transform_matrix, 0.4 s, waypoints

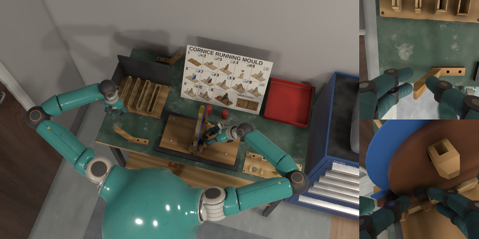R 420 -127 111, 0 69 -72, 93 -27 -26, 28, tips 0 -20 146, 12 19 146, -12 30 147. L 396 303 177, 0 0 -100, 2 -100 0, 16, tips 0 17 146, 12 -16 147, -12 -16 147. Base. Camera -263 -248 1718, 41 15 -90, 28 -96 -3
right matrix: 0.371 0.929 0.001 0.420 0.668 -0.268 0.694 -0.127 0.645 -0.257 -0.720 0.111; gripper: 0.028; thumb: 0.000 -0.020 0.146; index: 0.012 0.019 0.146; middle: -0.012 0.030 0.147
left matrix: 1.000 0.022 0.001 0.396 0.022 -1.000 -0.003 0.303 0.001 0.003 -1.000 0.177; gripper: 0.016; thumb: 0.000 0.017 0.146; index: 0.012 -0.016 0.147; middle: -0.012 -0.016 0.147
base: 0.000 0.000 0.000

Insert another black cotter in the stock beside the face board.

right matrix: 0.369 0.929 -0.012 0.420 0.671 -0.258 0.695 -0.130 0.643 -0.265 -0.719 0.112; gripper: 0.038; thumb: 0.000 -0.031 0.145; index: 0.012 0.028 0.147; middle: -0.012 0.028 0.147
left matrix: 1.000 0.022 0.001 0.396 0.022 -1.000 -0.004 0.303 0.001 0.004 -1.000 0.177; gripper: 0.015; thumb: 0.000 0.016 0.146; middle: -0.012 -0.014 0.145
